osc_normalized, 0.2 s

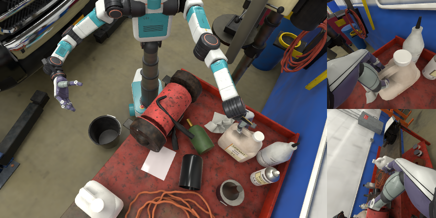R 478 -414 1172, 53 83 17, 83 -46 -32, 93, tips 15 -10 122, 21 103 119, 4 105 123, -13 105 119, -28 101 98. L 721 324 1107, 36 8 -93, 49 -87 11, 29, tips 15 -22 122, 21 -66 123, 4 -66 123, -12 -64 120, -28 -69 108. Camera 981 -167 1926, -45 15 -88, 18 98 7

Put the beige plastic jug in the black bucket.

[-0.003, -0.004, 0.003, 0.000, 0.000, 0.000, -1.00, 0.000, 0.000, 0.000, 0.000, 0.000, 0.000, 0.000, 0.000, 0.000, 0.000, 0.000, 0.000, 0.000, 0.000, 0.000, 0.001, -0.004, 0.002, 0.000, 0.000, 0.000, 0.48, 0.000, 0.020, -0.005, 0.000, -0.017, 0.001, 0.000, 0.019, 0.000, 0.000, 0.023, 0.000, 0.000, 0.008, 0.000]
